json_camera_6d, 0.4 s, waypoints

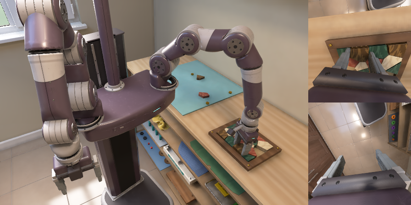R -220 243 644, 3 79 61, 92 -26 30, 94. L 392 201 954, 3 79 61, -21 -59 78, 56. Base. Camera 1645, -2 -80 -60
{"right": {"position": [-0.220, 0.243, 0.644], "rotation": [-0.393, -0.550, 0.737, 0.919, -0.258, 0.298], "gripper": 0.094}, "left": {"position": [0.392, 0.201, 0.954], "rotation": [-0.977, 0.149, -0.152, -0.211, -0.590, 0.780], "gripper": 0.056}, "base": [0.000, 0.000, 0.000]}

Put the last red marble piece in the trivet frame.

{"right": {"position": [-0.220, 0.244, 0.644], "rotation": [-0.393, -0.548, 0.738, 0.919, -0.258, 0.298], "gripper": 0.094}, "left": {"position": [0.392, 0.196, 0.950], "rotation": [-0.978, 0.145, -0.147, -0.205, -0.591, 0.780], "gripper": 0.071}, "base": [0.000, 0.000, 0.000]}
